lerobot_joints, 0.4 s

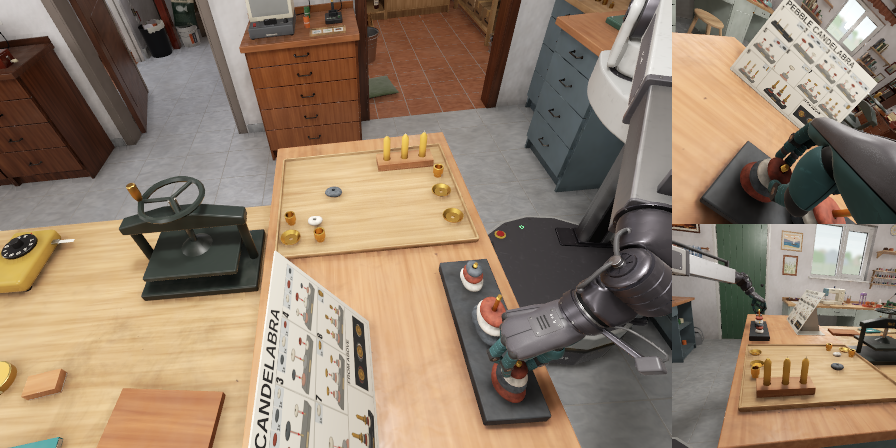R joints -68 83 263 -34 -65 67, 431 724 907, 0 1 -100, 98 19 0, 26, tips 14 26 121, 23 67 123, 6 67 123, -8 29 64, -17 31 57. Torso joints 697. Base. Camera 633 1006 1532, 17 -67 -72, -98 -15 -9
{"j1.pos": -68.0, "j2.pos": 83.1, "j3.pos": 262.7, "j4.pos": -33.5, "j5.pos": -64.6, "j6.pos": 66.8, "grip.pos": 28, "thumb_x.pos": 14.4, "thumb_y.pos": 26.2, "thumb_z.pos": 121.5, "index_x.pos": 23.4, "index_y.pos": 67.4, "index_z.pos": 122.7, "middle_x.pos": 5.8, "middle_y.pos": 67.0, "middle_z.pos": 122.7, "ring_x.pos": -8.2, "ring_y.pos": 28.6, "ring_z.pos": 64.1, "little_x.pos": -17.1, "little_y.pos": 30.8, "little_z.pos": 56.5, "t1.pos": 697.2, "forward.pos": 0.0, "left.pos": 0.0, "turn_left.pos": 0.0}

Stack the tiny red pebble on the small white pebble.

{"j1.pos": -68.0, "j2.pos": 83.2, "j3.pos": 262.7, "j4.pos": -33.5, "j5.pos": -64.7, "j6.pos": 66.7, "grip.pos": 29, "thumb_x.pos": 14.4, "thumb_y.pos": 25.2, "thumb_z.pos": 121.4, "index_x.pos": 23.4, "index_y.pos": 68.6, "index_z.pos": 122.8, "middle_x.pos": 5.8, "middle_y.pos": 68.1, "middle_z.pos": 122.7, "ring_x.pos": -9.1, "ring_y.pos": 28.6, "ring_z.pos": 64.1, "little_x.pos": -18.1, "little_y.pos": 30.8, "little_z.pos": 56.5, "t1.pos": 697.2, "forward.pos": 0.0, "left.pos": -0.2, "turn_left.pos": 0.0}
